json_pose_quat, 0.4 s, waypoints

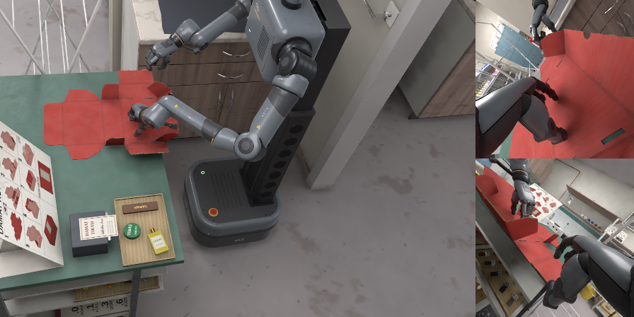R 425 -239 35, 41 19 -89, 80 38 45, 28, tips 17 16 108, 27 77 109, 6 44 75, -13 40 67. L 536 34 21, 31 -6 -95, 3 100 -6, 40, tips 14 -8 124, 27 -85 126, 6 -44 74, -13 -40 66. Base. Camera 783 1263 1580, -31 -52 -79, -95 25 20
{"right": {"position": [0.425, -0.239, 0.035], "rotation": [0.125, 0.519, 0.822, 0.198], "gripper": 0.028, "thumb": [0.017, 0.016, 0.108], "index": [0.027, 0.077, 0.109], "middle": [0.006, 0.044, 0.075], "ring": [-0.013, 0.040, 0.067]}, "left": {"position": [0.536, 0.034, 0.021], "rotation": [0.157, 0.009, 0.987, -0.031], "gripper": 0.040, "thumb": [0.014, -0.008, 0.124], "index": [0.027, -0.085, 0.126], "middle": [0.006, -0.044, 0.074], "ring": [-0.013, -0.040, 0.066]}, "base": [0.000, 0.000, 0.000]}

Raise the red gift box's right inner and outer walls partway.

{"right": {"position": [0.433, -0.241, 0.006], "rotation": [0.124, 0.520, 0.822, 0.196], "thumb": [0.018, 0.015, 0.108], "middle": [0.006, 0.044, 0.074], "ring": [-0.013, 0.040, 0.066]}, "left": {"position": [0.535, 0.037, 0.006], "rotation": [0.152, 0.009, 0.988, -0.024], "gripper": 0.049, "thumb": [0.017, -0.002, 0.124], "index": [0.028, -0.090, 0.125], "ring": [-0.013, -0.040, 0.065]}}
